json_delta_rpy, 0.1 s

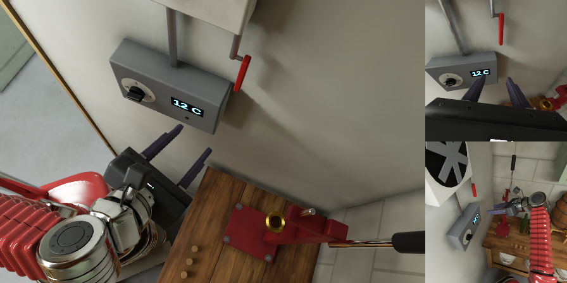R 452 -51 1457, 70 51 -50, 50 -85 -15, 60. Camera 374 -224 1961, 22 30 -93, 92 -38 10

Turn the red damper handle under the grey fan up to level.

{"arm": {"position": {"x": 6.5, "y": -1.9, "z": 7.3}, "rotation": {"roll": 1.3, "pitch": -3.4, "yaw": 1.6}}}
